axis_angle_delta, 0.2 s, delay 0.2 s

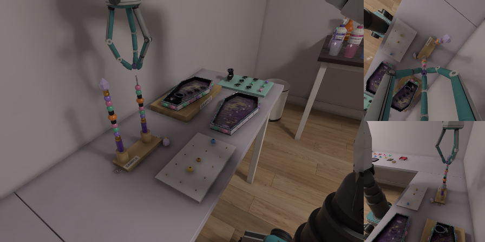R 601 37 291, 0 0 -100, 100 7 0, 13, tips 0 -13 199, 10 7 200, -12 7 200. Camera 167 430 492, 47 -67 -57, -83 -56 -3

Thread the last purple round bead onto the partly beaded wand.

position: 0.0 0.0 -1.3; gripper: 0.0; thumb: 0.0 0.4 -0.1; index: -0.7 -0.5 -0.3; middle: 0.6 -0.3 -0.2
